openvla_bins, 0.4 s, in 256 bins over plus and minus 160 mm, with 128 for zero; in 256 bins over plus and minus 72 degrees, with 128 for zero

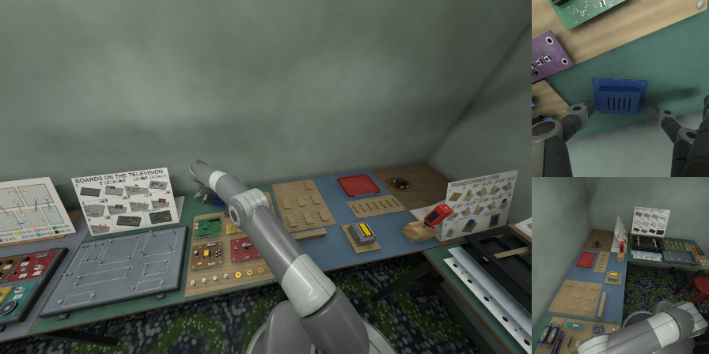R -281 119 1032, 6 52 85, -97 -16 17, 82, tips 0 -54 176, 30 125 157, 0 52 178, -30 124 157. Base. Camera 824, 0 -73 -68

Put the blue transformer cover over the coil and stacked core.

129 136 135 128 128 128 137 128 128 128 128 128 128 128 128 128 128 128 128 128 128 128
